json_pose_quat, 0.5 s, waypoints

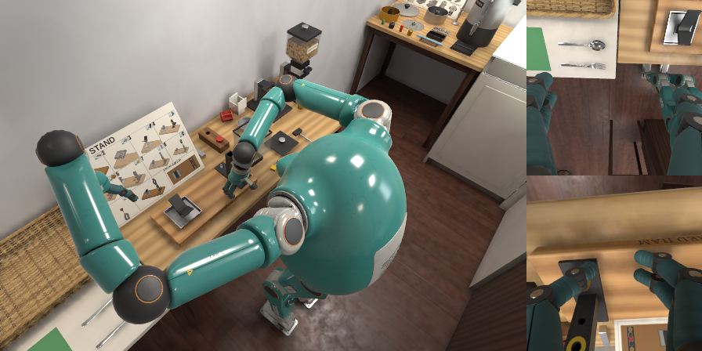R 337 64 60, 17 1 -99, 1 100 1, 40, tips 0 -27 145, 12 30 146, -12 30 147. L 332 494 380, 0 -1 -100, 0 -100 1, 126, tips 0 75 145, 12 -74 147, -12 -74 147. Base. Camera -196 552 1059, 40 -48 -79, -73 -68 4
{"right": {"position": [0.337, 0.064, 0.060], "rotation": [0.085, 0.004, 0.996, 0.004], "gripper": 0.040, "thumb": [0.000, -0.027, 0.145], "index": [0.012, 0.030, 0.146], "middle": [-0.012, 0.030, 0.147]}, "left": {"position": [0.332, 0.494, 0.380], "rotation": [0.005, 1.000, 0.000, 0.002], "gripper": 0.126, "thumb": [0.000, 0.075, 0.145], "index": [0.012, -0.074, 0.147], "middle": [-0.012, -0.074, 0.147]}, "base": [0.000, 0.000, 0.000]}

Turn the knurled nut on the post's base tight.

{"right": {"position": [0.363, 0.069, 0.060], "rotation": [0.085, 0.003, 0.996, 0.005], "gripper": 0.044, "thumb": [0.000, -0.032, 0.146], "middle": [-0.012, 0.030, 0.146]}, "left": {"position": [0.333, 0.494, 0.380]}}
